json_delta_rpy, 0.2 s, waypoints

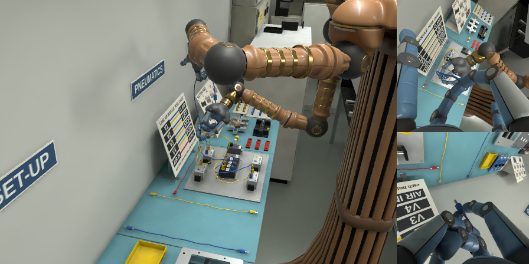R 617 -41 298, 42 66 -62, 35 51 79, 0, tips 0 29 136, 12 0 179, 0 -24 90, -15 0 179. L 595 -24 606, -1 -67 -74, -28 -71 65, 0, tips 0 6 162, 124 0 174, 0 -7 162, -116 0 177. Base. Camera 253 1447 1071, 22 -87 -44, -97 -26 2

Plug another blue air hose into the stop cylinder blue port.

{"right": {"position": {"x": 7.7, "y": -55.5, "z": -1.8}, "rotation": {"roll": -0.2, "pitch": -0.4, "yaw": 2.5}, "thumb": {"thumb_x": 0.0, "thumb_y": 7.7, "thumb_z": -17.7}, "index": {"index_x": -16.2, "index_y": 0.4, "index_z": -10.0}, "middle": {"middle_x": 0.0, "middle_y": 1.7, "middle_z": 12.7}, "ring": {"ring_x": 17.9, "ring_y": -0.4, "ring_z": -10.2}}, "left": {"position": {"x": 9.3, "y": -50.1, "z": -1.3}, "rotation": {"roll": -2.7, "pitch": -0.2, "yaw": 0.0}, "thumb": {"thumb_x": 0.0, "thumb_y": -19.0, "thumb_z": -18.2}, "index": {"index_x": 4.5, "index_y": 0.0, "index_z": -3.2}, "middle": {"middle_x": -0.3, "middle_y": 28.4, "middle_z": -29.0}, "ring": {"ring_x": 0.1, "ring_y": 0.0, "ring_z": 0.1}}, "base": {"forward": -0.1, "left": 0.0, "turn_left": 0.0}}
